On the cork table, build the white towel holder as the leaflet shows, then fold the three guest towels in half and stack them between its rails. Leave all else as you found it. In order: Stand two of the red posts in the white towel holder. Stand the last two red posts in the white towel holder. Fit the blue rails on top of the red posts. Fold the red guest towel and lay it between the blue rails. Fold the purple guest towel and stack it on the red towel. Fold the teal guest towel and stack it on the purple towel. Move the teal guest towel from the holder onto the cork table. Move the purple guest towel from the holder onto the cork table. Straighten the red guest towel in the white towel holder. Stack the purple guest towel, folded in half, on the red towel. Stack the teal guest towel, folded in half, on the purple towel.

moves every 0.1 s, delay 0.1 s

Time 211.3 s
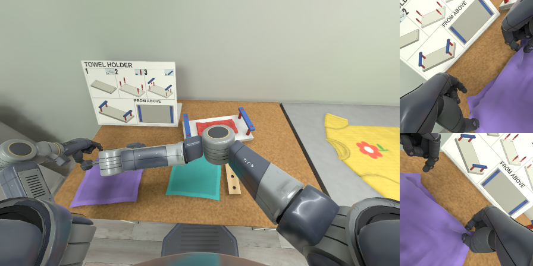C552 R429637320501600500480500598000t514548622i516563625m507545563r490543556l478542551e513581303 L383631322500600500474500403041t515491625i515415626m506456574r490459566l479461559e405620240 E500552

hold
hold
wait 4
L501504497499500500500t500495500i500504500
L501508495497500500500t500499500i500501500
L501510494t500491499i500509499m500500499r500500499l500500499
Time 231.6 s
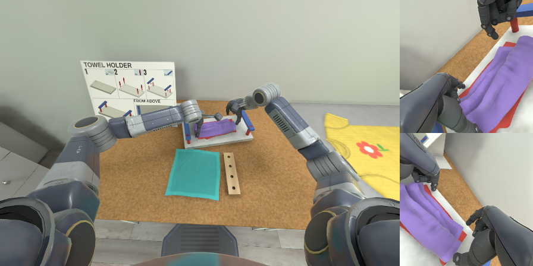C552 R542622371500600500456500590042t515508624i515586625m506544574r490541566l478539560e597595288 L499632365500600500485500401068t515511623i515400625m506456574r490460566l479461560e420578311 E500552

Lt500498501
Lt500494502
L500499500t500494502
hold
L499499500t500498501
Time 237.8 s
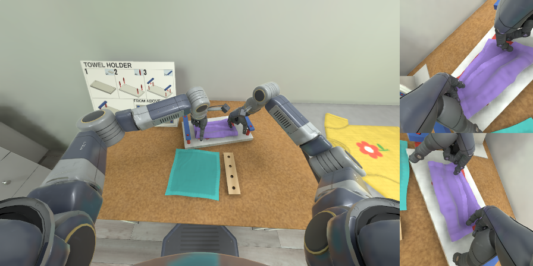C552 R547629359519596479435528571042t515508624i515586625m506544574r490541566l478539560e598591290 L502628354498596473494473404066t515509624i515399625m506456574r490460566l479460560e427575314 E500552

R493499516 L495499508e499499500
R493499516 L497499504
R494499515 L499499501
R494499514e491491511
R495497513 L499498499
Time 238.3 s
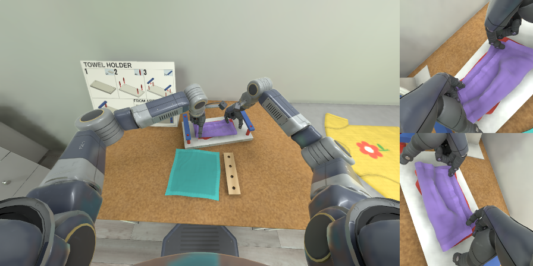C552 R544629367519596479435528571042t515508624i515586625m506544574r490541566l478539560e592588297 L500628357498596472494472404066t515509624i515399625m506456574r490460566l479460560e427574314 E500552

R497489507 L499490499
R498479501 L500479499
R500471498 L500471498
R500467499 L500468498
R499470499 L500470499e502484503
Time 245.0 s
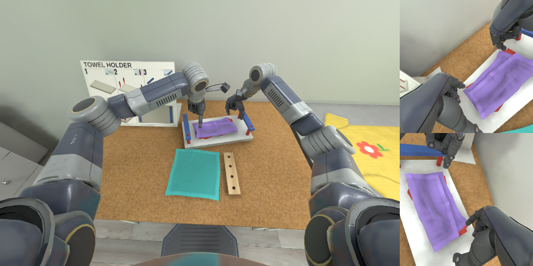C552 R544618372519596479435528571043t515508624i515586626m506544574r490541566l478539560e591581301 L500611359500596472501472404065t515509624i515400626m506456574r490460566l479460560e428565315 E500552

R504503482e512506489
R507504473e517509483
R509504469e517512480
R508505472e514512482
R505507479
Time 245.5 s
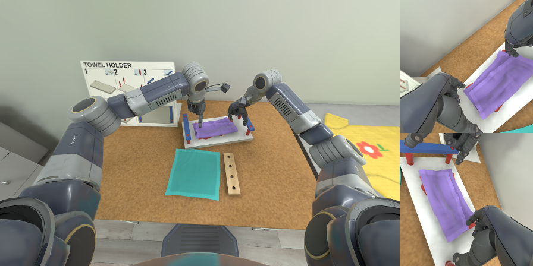C552 R547620362519596480435527571043t515508624i515586626m506544574r490541566l478539560e597585294 L500611359500596472501472404065t515509624i515400626m506456574r490460566l479460560e428565315 E500552

R502509488 L499499500
R500511495
R500512498
R499512500
R497507504
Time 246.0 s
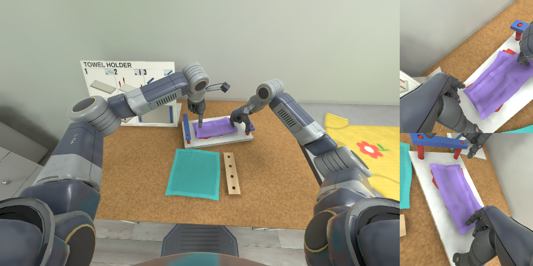C552 R549626356519596479435528571043t515508624i515586626m506544574r490541566l479539560e600590289 L500611359500596472501472404065t515509624i515400626m506456574r490460566l479460560e428565316 E500552

R494502509
R493500512
R493500512
R493500512
R493500512
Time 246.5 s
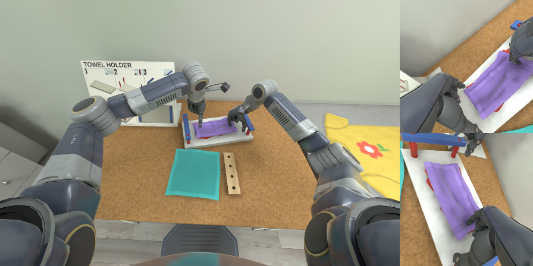C552 R546628361519596479435528571043t515508624i515586626m506544574r490541566l478539560e597589292 L500611359500596472501472404065t515509624i515400626m506456574r490460566l479460560e428565315 E500552

R493500512
R493499512
R493499512
R494498510
R496493506e496491507
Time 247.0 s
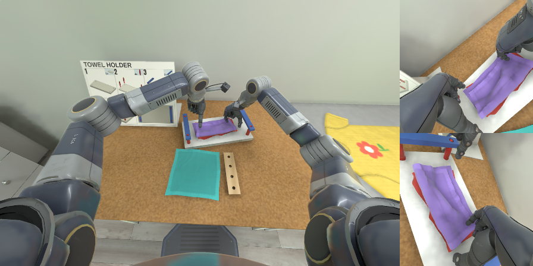C552 R543628369519596479435528571043t515508624i515586626m506544574r490541566l478539560e591587298 L500611359500596472501472404065t515509624i515400626m506456574r490460566l479460560e428565315 E500552

R498486501
R500479499
R500475498
R499478498
R499484499
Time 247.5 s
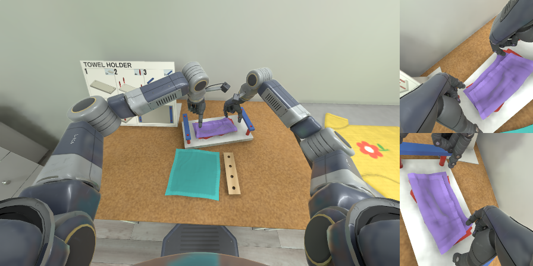C552 R542620370519596479435528571043t515508624i515586626m506544574r490541566l478539560e591582301 L500611359500596472501472404065t515509624i515400626m506456574r490460566l479460560e428565316 E500552

R500491499
hold
hold
hold
R503502492 L502505491500501500500
R506505484 L504510483500502500500
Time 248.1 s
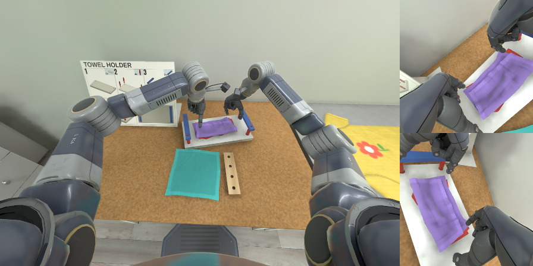C552 R542616370519596479435528571043t515508624i515586626m506544574r490541566l479539560e591580301 L500611359500596472501472404065t515509624i515400626m506456574r490460566l479460560e428565315 E500552

R510508477 L507515476500503500500
R512510474e517512481 L508518472500504500500
R511511477 L507518475500503500500
R507510483 L505515481500502500500
R503511491 L503514489500502500500
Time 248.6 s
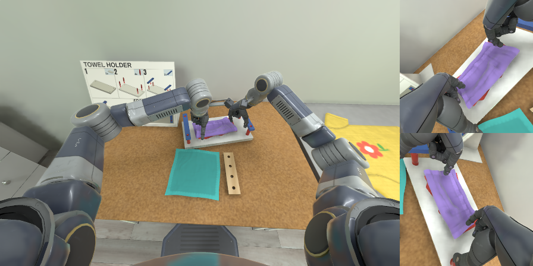C552 R547621360519596480435527571043t515508624i515586626m506544574r490541566l479539560e598586293 L503619347499596472495472404065t515509624i515400626m506456574r490460566l479460560e426571315 E500552

R500512496 L501514495e500504499
R500512498 L499514498
R499511500 L498512500
R498507504 L498507504
R496502509 L496503509
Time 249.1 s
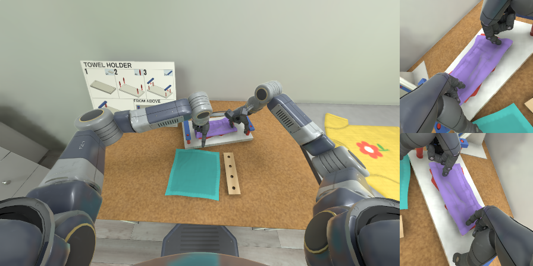C552 R548627357519596479435528571043t515508624i515586626m506544574r490541566l479539560e599591289 L504627344498596472494472404065t515509624i515400626m506456574r490460566l479460560e426574314 E500552

R494500512 L495501511
R493500512 L494500512
R494500512 L495500512
R495500512 L495500512
R494499512 L496500512
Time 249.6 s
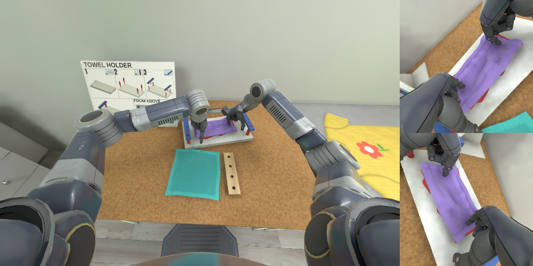C552 R545629364519596479435528571043t515508624i515586626m506544574r490541566l478539560e595589294 L502628351498596472494472404065t515509624i515400626m506456574r490460566l479460560e426575313 E500552

R494499512 L496500512
R495500511 L496500511
R495498510 L496498510e500495501
R497489505 L498489506
R499479501e501487505 L499479502
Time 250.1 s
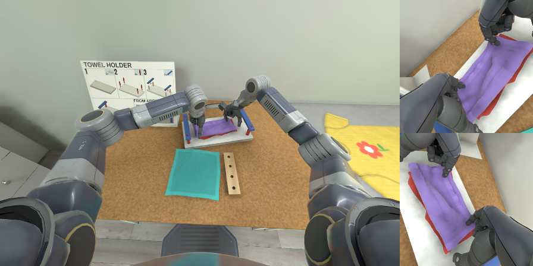C552 R543629371519596479435528571043t515508624i515586626m506544574r490541566l478539560e590587299 L500628357498596472494472404065t515509624i515400626m506456574r490460566l479460560e426574314 E500552

R500471499 L500471499
R500468498 L500467498
R499471498 L499471498
R499477499 L499477499
R499486499 L500487499
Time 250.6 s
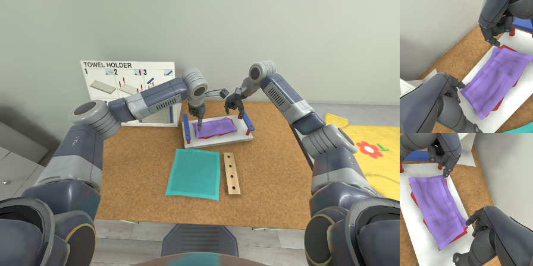C552 R543615371519596480435528571043t515508624i515586626m506544574r490541566l479539560e591579302 L499614358498596472494472404065t515509624i515400626m506456574r490460566l479460560e427567315 E500552

hold
R500499499
hold
R499499497 L498500498t500495501i500502500
R495499490501502501500 L494499491502502499500t500488500i500509500e489499497
R490498480503504501500 L488498481504505499500t500488500
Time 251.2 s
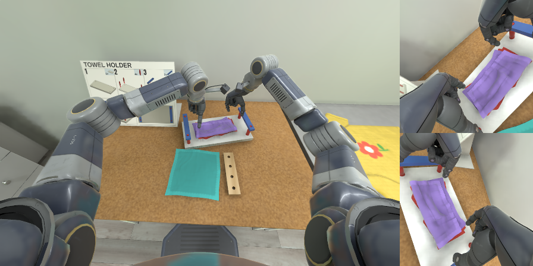C552 R542611371519596479435528571043t515508624i515586626m506544574r490541566l479539560e591578302 L499611358498596472494472404064t515508624i515402626m506456574r490460566l479460560e427566315 E500552

R483497467504506502500e512511487 L481496469505509499500t500491499
R478496458504507503500e513512485 L476496460506512498500t500497500
R476496453504508503500 L474498457508514497500t500497500i500503500
R475496452505509503500 L474500458508514497500
R474497452505509503500 L477505463508515498500i500503500e460512469
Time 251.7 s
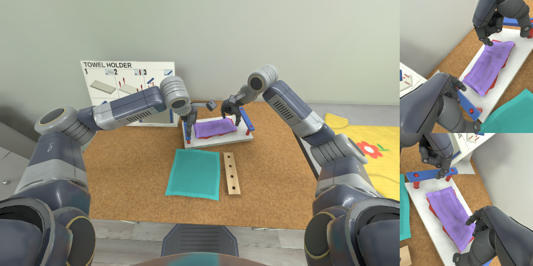C552 R533610353513598485443520580043t515508624i515586626m506544574r490541566l479539560e597584295 L489610342498599484476484404046t515495625i515410626m506456574r490460566l479460560e408568307 E500552

R475498452505509503500 L481510468508515498500t500492500i500507500m500500499r500500499l500500499e465513467
R476503453506511504500 L483518471506511498500t500499500i500501500m501500500r499500500l500501500e471517466
R478509456507513505500 L485525474504507499500t500491500i500508500m500500499r500500499l500500499e477519468
R481518462505510504500 L489532480503505499500t500504500i500498500m500500501r500500501l500500501e483521470
R484526468503506502500 L493536487502504499500t500504500
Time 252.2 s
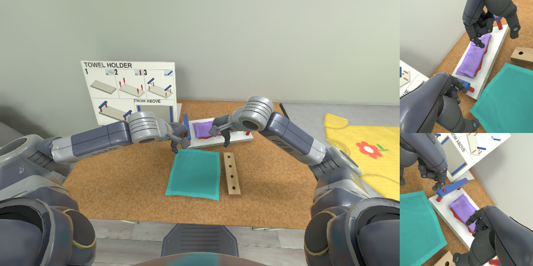C552 R519611329504600496459506591043t515508624i515586626m506544574r490541566l479539560e597593290 L479617326499600497454497411038t515489625i515416626m507456574r490460566l479461559e390577289 E500552

R488533477502504501500 L497531493501503500500
R493537485501503501500e501520480 L499523497501502500500
R497532492501502501500e504514481 L500512498
R499523497501502501500e504510485
R500513499e502505492 L500500499
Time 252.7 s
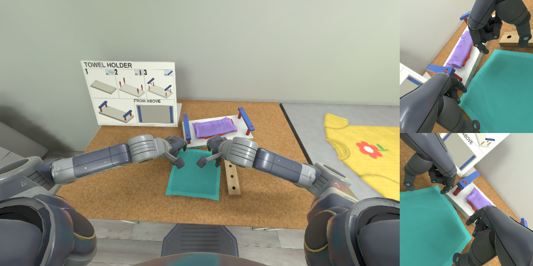C552 R513628318501600500467501594043t515508624i515586626m506544574r490541566l479539560e595604282 L477632322500600500450500413042t515493625i515414626m506456575r490460567l479461560e387586280 E500552

hold
hold
hold
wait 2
R501499499
R502499500
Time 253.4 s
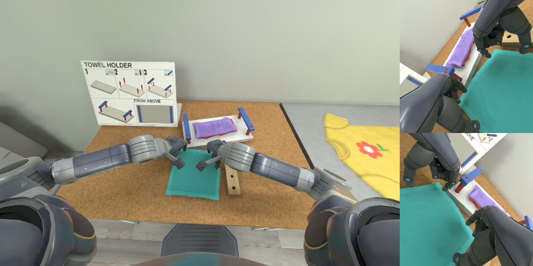C552 R513632318500600500468500595043t515508624i515586626m506544574r490541566l479539560e596605280 L477632322500600500450500413042t515493625i515414626m506456575r490460567l479461560e387586280 E500552

hold
R500500499
hold
R500501499 L500500499
R501507502499499500500 L500506501499499501500
R501513504498499499500 L500513503498498501500
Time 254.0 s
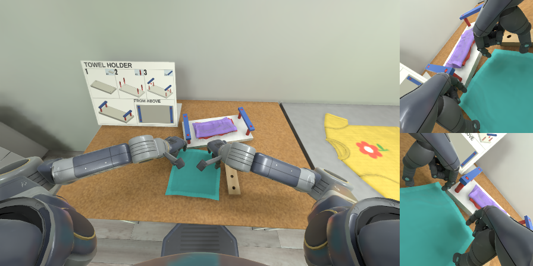C552 R514632319500600500468500595043t515508624i515586626m506544574r490541566l479539560e596605279 L477632322500600500450500413042t515493625i515414626m506456575r490460567l479461560e387586280 E500552

R501514504 L500514502498498501500
R501512502500499500500 L500511501
R501510500 L500509500
R501508499 L500508499
R500505499500501500500 L500505499
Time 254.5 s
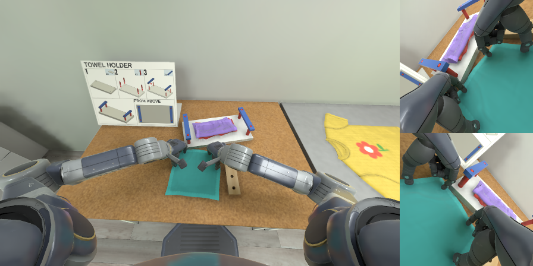C552 R514639320501600498466502594043t515508624i515586626m506544574r490541566l479539560e597607277 L476639323499600497452497412042t515493625i515414626m506456575r490460567l479461560e388589280 E500552

Rt500501500 L500502499500499500500
Rt500509500i500493500m500500499r500500499l500500498 Li500499500
Rt501516499i501486499m500500497r500500497l501500497
Rt501522498i501479498 L500502499t500496500i500502500
R500502497t502533492i503466492m500500497r500500497l501501497 L500502498t500489500i500511500
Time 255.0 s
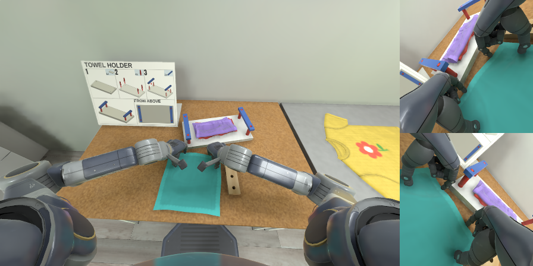C552 R514639321500600499467501594032t515515624i515581626m506544572r490541564l479539558e597607276 L477639324499600498453498412042t515493625i515415626m506456575r490460567l479461560e388590280 E500552

R500502496499499500500t503536488i504463488m500500497r500500497 L500501496499501501500t500489500
R499501496500498500500t503531488i504471488m500500497l500500498 L500501495t500490500i500503500
R499499495t502521491i503481492m500500497r500500497l500500498 L500502494499501501500t500491500i501497500
R499499495500499500500t503522491i504480492m500500497l500500498 L500502493499502500500t500491500
R499500495500499500500t502523490i503478490m500500497r500501497l500501498 L501501494t500490500
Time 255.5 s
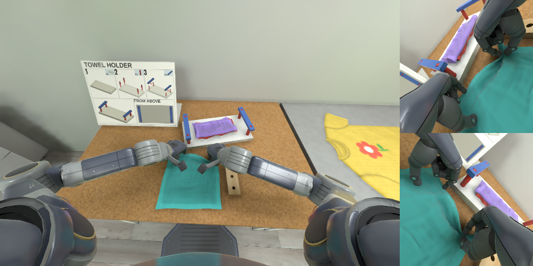C552 R514640319501600498465502594000t517540620i518556621m506544567r490540560l479540554e597607276 L477639322499600498452498413029t515480625i514415625m506456575r490460567l479461560e388590279 E500552

R499500495500499500500t502524489i503477489m500500497l500501498 L502501494t500489500i501499500
R499501495500499500500t503526487i505474487r500501498l500501498 L502502494500502501500t501496499i501501500r500500499l500500499
R499501495500498500500t503526487m500501498 L502502495t502486496i502517499m500500498r500500498l500500498
R499501494i505473486r499501499l500501499 L502501495499502500500t505473489i504533495m500500497r500500497l501500497e499497502
R498501494499499500500t503525488i505474487r499501499 L502501494t505466485i505541491m500500497r500500497e499497502
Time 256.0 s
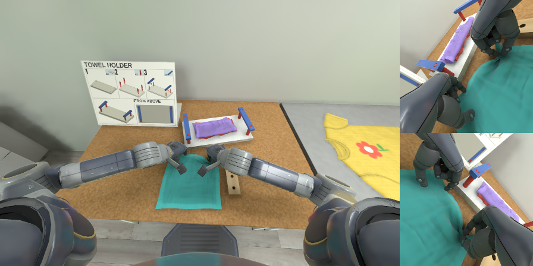C552 R513640317501600499463501593000t516541621i517557623m506544563r490542557l478541551e597607275 L477639320499600499449498414015t515467623i515418625m506456574r490460565l478461559e388589279 E500552

R498501494499499500500t502523489i504476489 L501501494t504473487i504533489m500500497r500500497l501499497e499498501
R498501494499498500500t502521490i504478490r500501499 L500500495500501500500t502481492m500500497r500500497
R498501494t502519492i504480492 L500499495500502500500t502480491i503522491m500500497r500500497l500500498
R498501494500499500500t501516494i503483494 L501499495t503479490i504524490m500500497r500500497l500500498
R499501494500499500500t501514495i503485495 L501500495500501500500t504479489i505527489m500500497l500500498
